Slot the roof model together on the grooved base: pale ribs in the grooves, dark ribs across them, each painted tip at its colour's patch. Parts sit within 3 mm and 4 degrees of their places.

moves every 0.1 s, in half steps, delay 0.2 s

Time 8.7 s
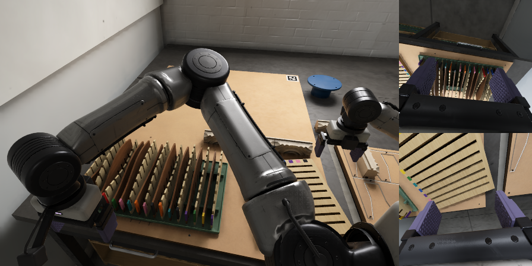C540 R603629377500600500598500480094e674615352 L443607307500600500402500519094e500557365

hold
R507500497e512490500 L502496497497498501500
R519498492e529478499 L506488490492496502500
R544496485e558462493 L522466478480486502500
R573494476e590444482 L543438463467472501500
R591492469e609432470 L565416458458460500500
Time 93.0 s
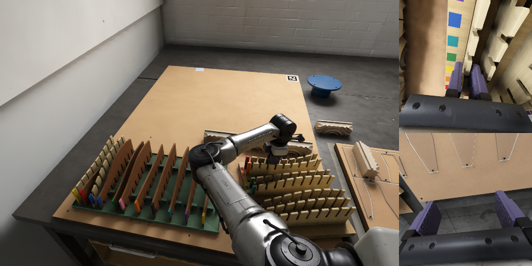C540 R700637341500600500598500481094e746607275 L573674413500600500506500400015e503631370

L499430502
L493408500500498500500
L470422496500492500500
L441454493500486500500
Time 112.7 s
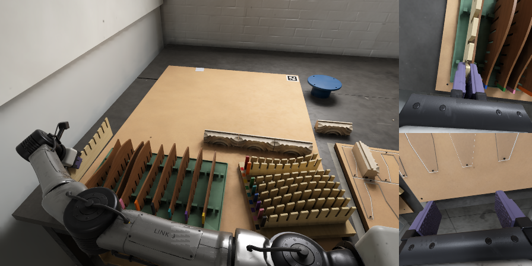C540 R700637341500600500598500481094e746607275 L392647387509588547598500481006e447607311

L616452509501526498500e489496437
L629478510501528498500e493502446
L638494511501530498500e495504457
L638500511502532497500
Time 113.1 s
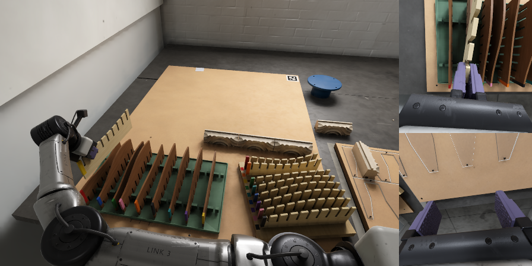C540 R700637341500600500598500481094e746607275 L411637389516588545594501466006e445604299

L638500511502532497500
L637500510501530498500
L638500508501530498500
L639502509501532498500
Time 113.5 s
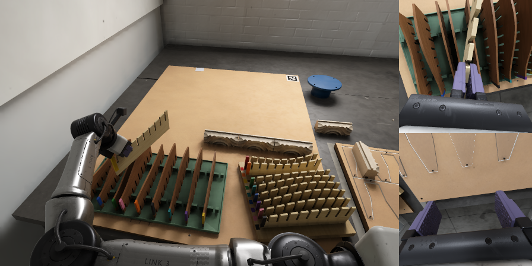C540 R700637341500600500598500481094e746607275 L440636390526587542584501446006e444605292

L637500510502532497500
L635500511502530497500
L637500510499530497500
L639500509499530497500
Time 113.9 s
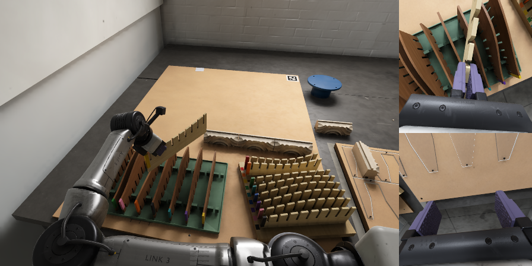C540 R700637341500600500598500481094e746607275 L469636392535587536570501429006e444604294

L638498511501530498500
L637500510501532498500
L637500510501532498500
L635500509501530498500
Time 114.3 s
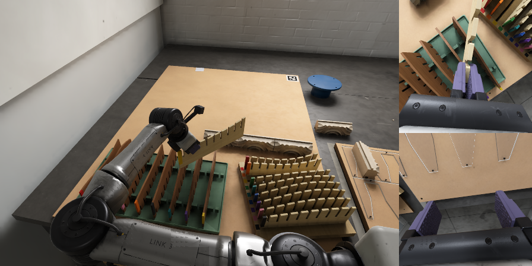C540 R700637341500600500598500481094e746607275 L498636394542587527553501415006e446605304

Re502500501 L635500509501530498500e532504590
L635498509500530496500e538500595
L635498509500530496500e546500598
L633500508501530498500e556502601
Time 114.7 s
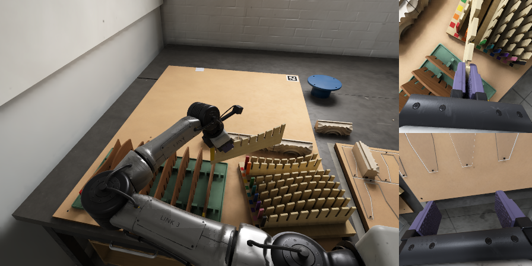C540 R700637341500600500598500480094e746607275 L526637395548586517533501406006e451607322

L624498507501528498500
Re501492498 L611498506501524498500
L577500504499516497500
L543500502501510498500
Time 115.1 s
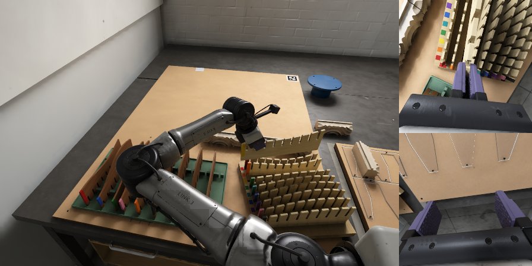C540 R700637341500600500598500480094e746608275 L554637396551586507512500401006e463607343

L516500500
hold
L498500499498500499500
hold
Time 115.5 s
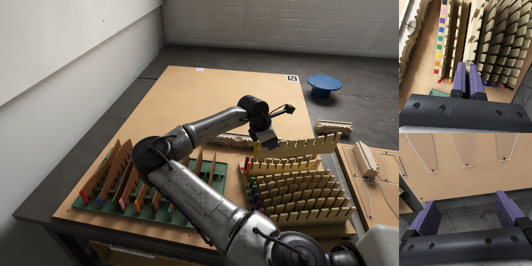C540 R700637341500600500598500481094e746607275 L562636397552585504506501400006e470607351

hold
L499524502
L499552502
L500574500
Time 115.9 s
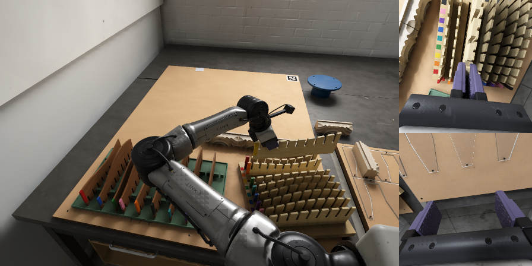C540 R700637341500600500598500481094e746607275 L562637397552585503506500400006e470607351

L501580498
L500584500
L500580500
L498570499
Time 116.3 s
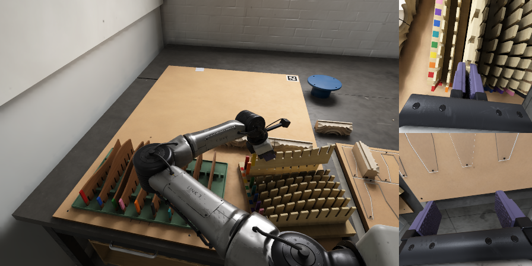C540 R700637341500600500598500481094e746607275 L562653397552585503506500400006e470613351

L500554500
L499536502
L497524501
L496516500
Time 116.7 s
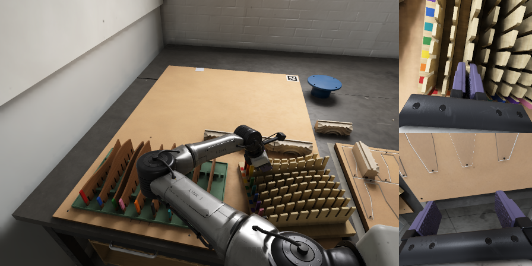C540 R700637341500600500598500481094e746607275 L562666397552585503506500400006e470618350

L496510500
L496508500
L495504501502500501500
L497506501500500504500
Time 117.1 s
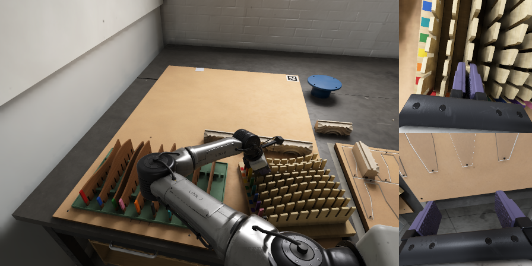C540 R700637341500600500598500481094e746607275 L561670397552585503506500400006e470620350

L499510502499500509500
L502514501
L502512501500500504500
L500508500501500503500
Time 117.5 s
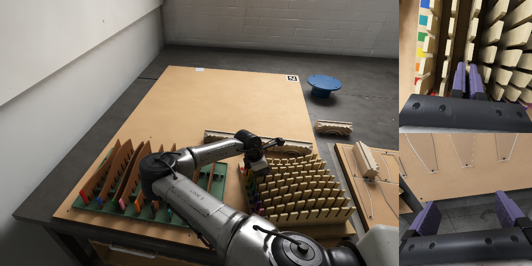C540 R700637341500600500598500480094e746607275 L562671397549587503506500400006e471620350

hold
L499500502
hold
L499500502500500500515
L499500502500500500509
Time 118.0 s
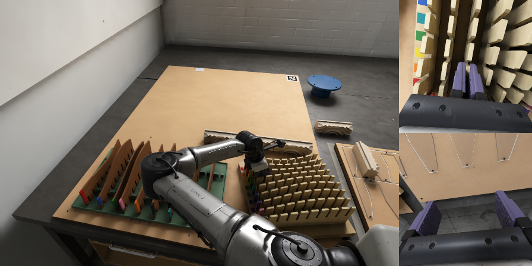C540 R700637341500600500598500481094e746607275 L562673397548588503506500400006e472621351

hold
hold
hold
hold
hold
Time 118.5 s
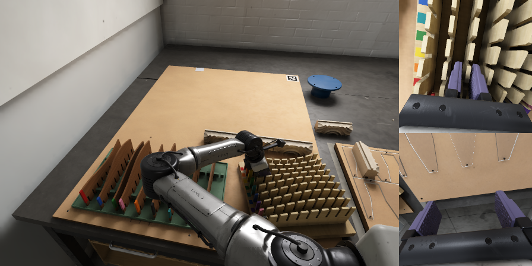C540 R700637341500600500598500481094e746607275 L562673397548588503506500400015e472621351

hold
L500484500
L500464500
L498436499e496468502
L494422499501496503500
L469438498499486506500
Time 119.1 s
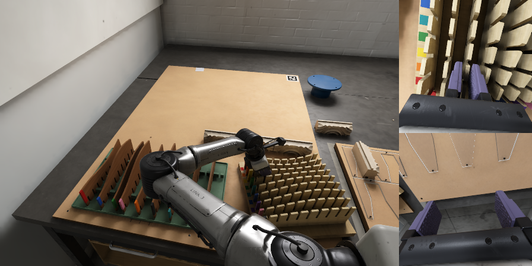C540 R700637341500600500598500481094e746607275 L562669397548588503506500400015e472619351

L439470493497472510500
L399492486495456516500
L371500481495444520500
L358502480491436523500
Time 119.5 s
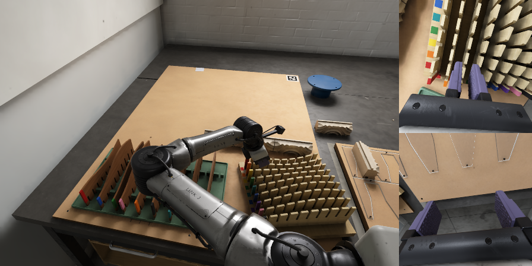C540 R700637341500600500598500481094e746608275 L555657396544590507517500401015e467613348

L355502481487434522500
L355502481485434521500
L356502479482436517500
L356502476481434516500
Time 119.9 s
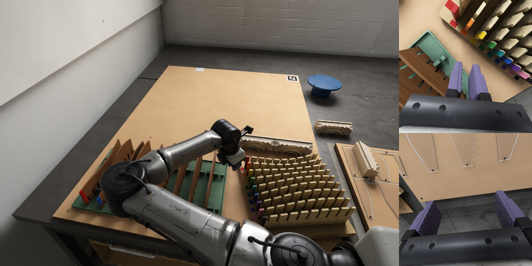C540 R700637341500600500598500481094e746608275 L527657392524596516558500418015e455610330

L357502474479434515500
L367502476479440511500
L384500479480448506500
L420500485485462505500
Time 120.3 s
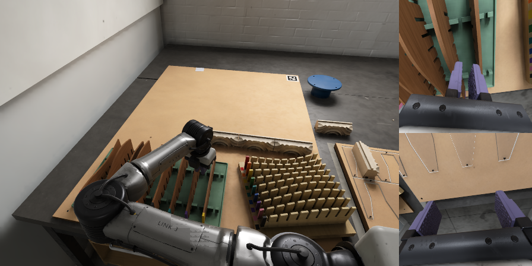C540 R700637341500600500598500481094e746608275 L496658388505599510589500454015e449608315

L456500492491480504500
L483502497496492502500
hold
hold
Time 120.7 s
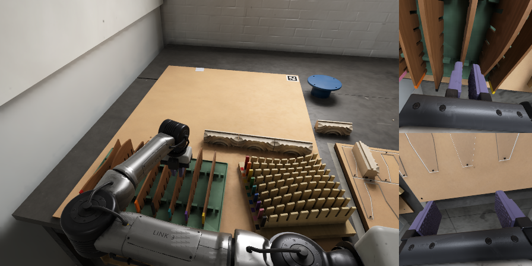C540 R700637341500600500598500481094e746608275 L478657384500600500598500481015e447607309

hold
L501504503
L501512503
L501524503
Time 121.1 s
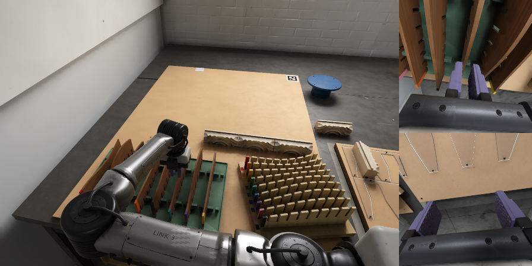C540 R700637341500600500598500481094e746608275 L478658384500600500598500482015e447607309

L500532500
L500536500
L500536500
L500526500
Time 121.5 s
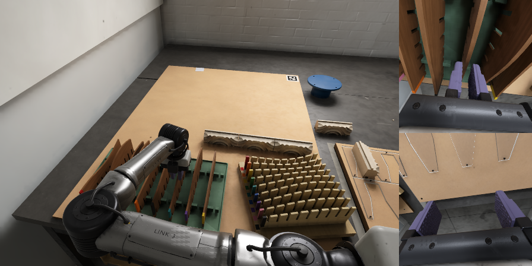C540 R700637341500600500598500481094e746608275 L478663385500600500598500482015e447607310

L500514500
L500506500
hold
hold
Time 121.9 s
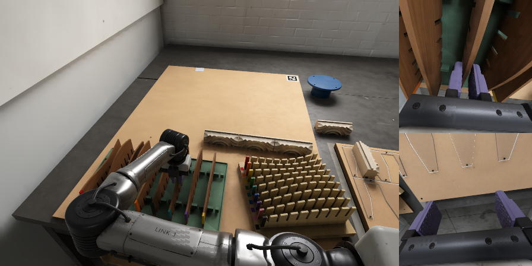C540 R700637341500600500598500481094e746607275 L478668385500600500598500482015e447608310

L500500500500500500485
hold
hold
hold
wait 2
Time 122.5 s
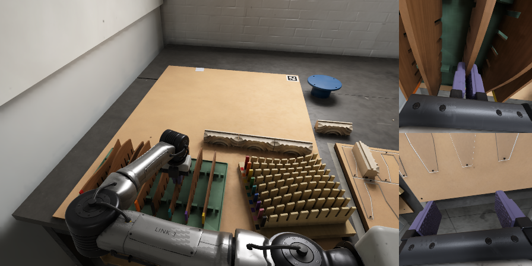C540 R700637341500600500598500481094e746608275 L478668385500600500598500482006e447608310

L500492500
L500480500
L500452500
L499420502
L499396502
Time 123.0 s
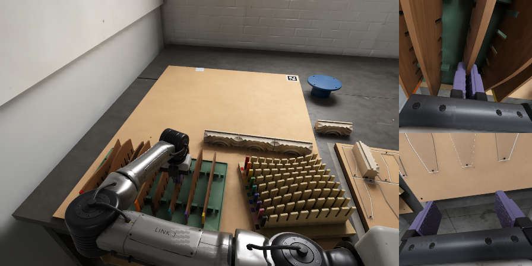C540 R700637341500600500598500481094e746608275 L478666385500600500598500482006e447608310

L500388500
L500406500
L500438500
L502468501
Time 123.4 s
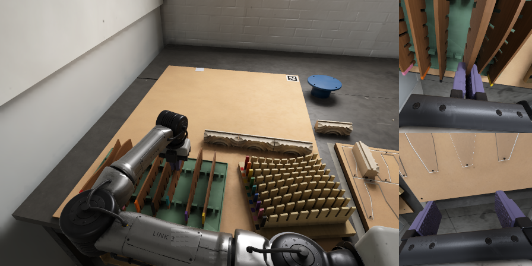C540 R700637341500600500598500481094e746608275 L478647385500600500598500482006e447606309

hold
hold
hold
L506486501500506500500
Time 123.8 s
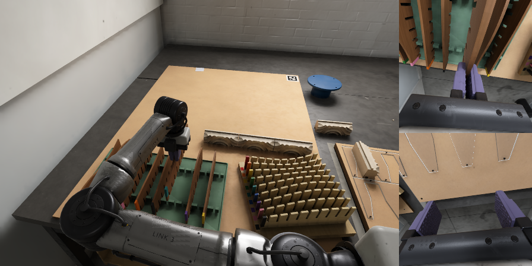C540 R700637341500600500598500481094e746608275 L478638385500600500598500482006e447605311

L518474501501516498500
L545468503501534498500
L569470502500554500500
L588480504500568500500
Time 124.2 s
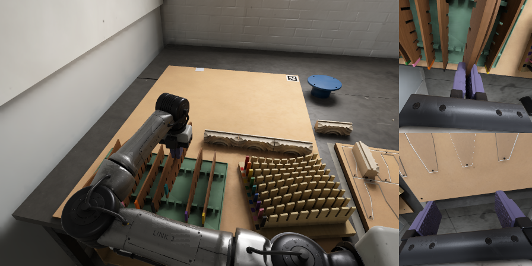C540 R700637341500600500598500481094e746607275 L481634385500600500596500474006e447605312

L595494506500576500500
L599500506500578500500
L600500504500578500500
L600500504500578500500
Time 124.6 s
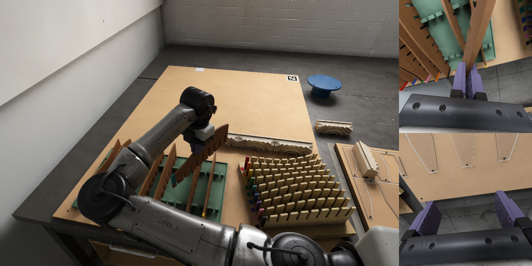C540 R700637341500600500598500481094e746608275 L499631386500600500571500430006e451606321

L597500505501578498500e535500566
L597498505501578498500e540498569
L597498505500578500500e546500572
L597500505500578500500e554504572
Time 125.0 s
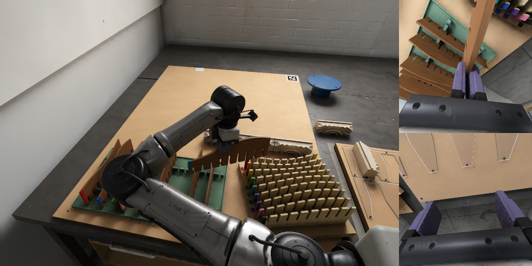C540 R700637341500600500598500481094e746607275 L520631386500600500521500402006e458607335

L599500506498576499500e557500572
L600500504498576499500
Re500498500 L600500504500578500500e565488562
L597500505501578498500e565486558
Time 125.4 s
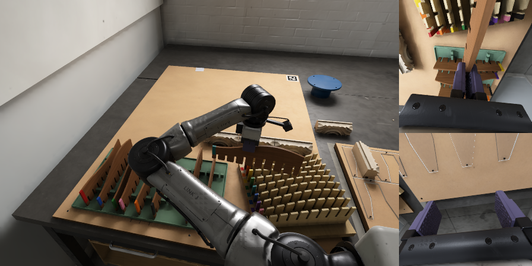C540 R700637341500600500598500480094e746608275 L541631387499600500465500406006e469607350

Re501496498 L597498505501578498500e574490556
L598500503500578500500e576480553
L597500505500578500500e581476548
L590498505500572500500e577482542
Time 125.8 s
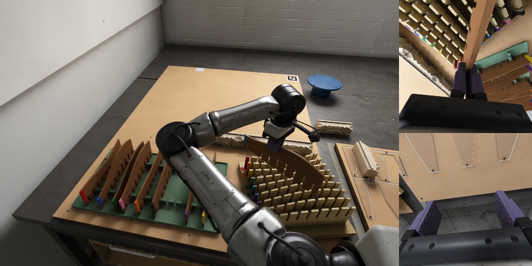C540 R700637341500600500598500481094e746607275 L562631388500600500419500441006e484605363

L580500504498564499500
L555498502501544498500
L529500501501524498500
hold
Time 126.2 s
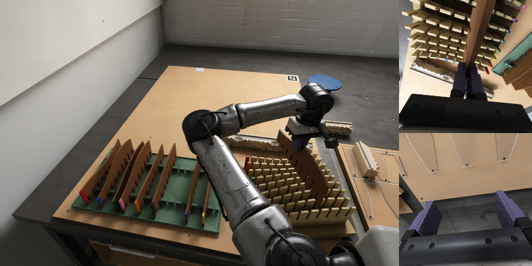C540 R700637341500600500598500480094e746607275 L580631388500600500401500488006e501601372

hold
L500498500
hold
hold
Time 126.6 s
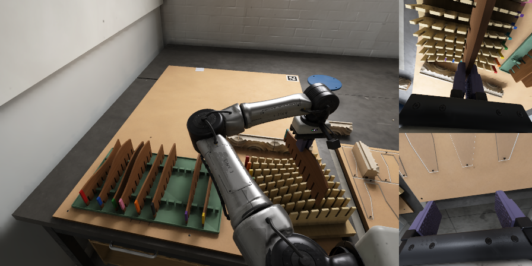C540 R700637341500600500598500481094e746607275 L583631388500600500400500494006e504602374

hold
L499524497
L499548497
L499566497
L501570498
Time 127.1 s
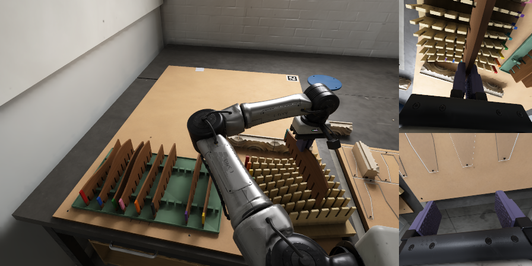C540 R700637341500600500598500481094e746607275 L583633388500600501400500494006e504602374

L500564500
L500552500
L500538500
L500532500
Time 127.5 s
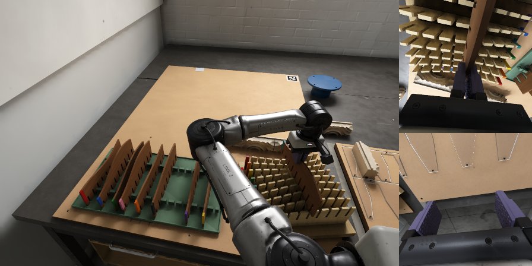C540 R700637341500600500598500481094e746607275 L583647388500600500400500494006e503610373

L500534500
L500542500
L500544500
L500544500
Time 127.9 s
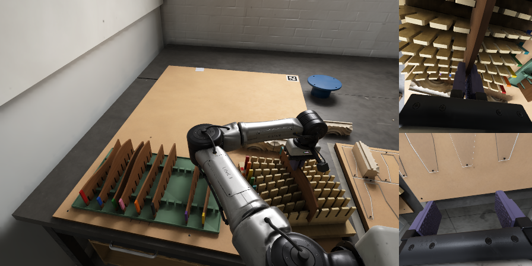C540 R700637341500600500598500481094e746607275 L583655388500600500400500494006e502614373

L500532500
L500520500
hold
hold
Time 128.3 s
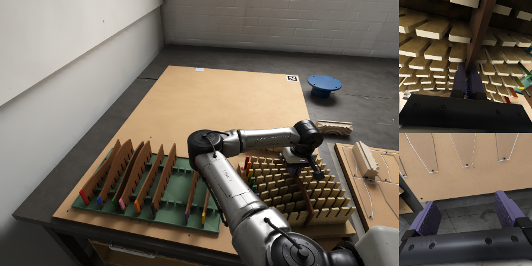C540 R700637341500600500598500481094e746607275 L583663388500600500400500494006e502619372

hold
L500500500500500500515
L500500500500500500506
hold
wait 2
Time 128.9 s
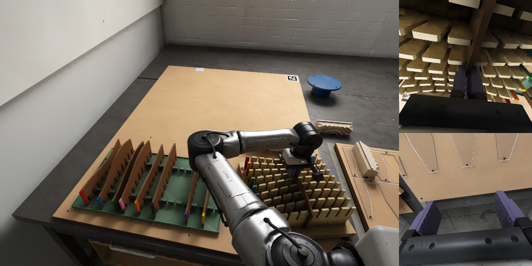C540 R700637341500600500598500481094e746607275 L583664388500600501400500494006e502619372

hold
hold
hold
L502486501
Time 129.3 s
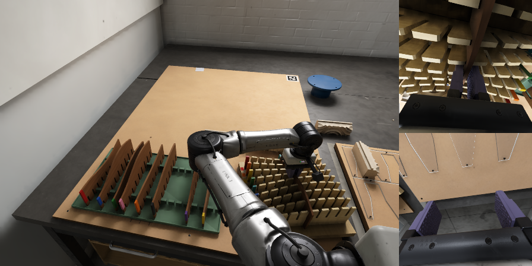C540 R700637341500600500598500481094e746607275 L582664388500600500400500494012e502619372

L502470501
L500458500
L498458499e496470502
L490472497500502500500e489476498
L477490496499504502503e479490492
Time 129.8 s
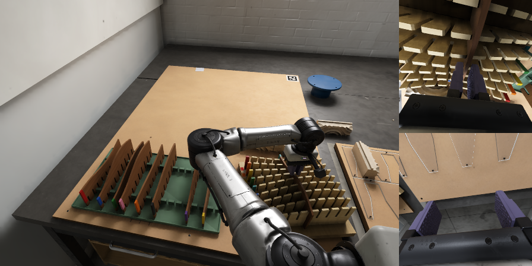C540 R700637341500600500598500481094e746607275 L583659388500600500400500494012e502617373

L446498489499506502500
L414500481500506500500
L389500475500508500500
L381502473500510500500
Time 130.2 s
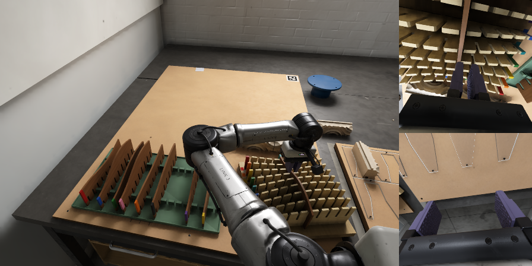C540 R700637341500600500598500481094e746607275 L577655387500600500400500496012e497614371

L379500472500512500500
L379500472498512499500
L378502473497512501500
L377504472499510502500
